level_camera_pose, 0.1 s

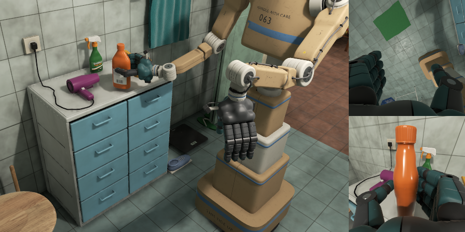R -226 831 1698, -94 11 33, 33 -1 94, 54, tips 0 -45 180, 43 34 183, 14 34 183, -14 34 183, -43 34 183. L 245 753 984, 1 100 -4, -29 5 96, 137, tips 0 84 181, 43 -79 184, 14 -79 184, -14 -79 184, -43 -79 184. Camera 1792, 3 55 83, 100 -6 0
R444708675406511533533499594054t500500500i500500500m500500500r500500500l500500500 L561688496501600496471505596137t500500500i500500500m500500500r500500500l500500500

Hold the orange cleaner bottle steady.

R447706663403509523523500597040t500519496i500490498m500490498r500490498l500491498 L557686499501600493507507600118t500490500i500511500m500511500r500511500l500511500
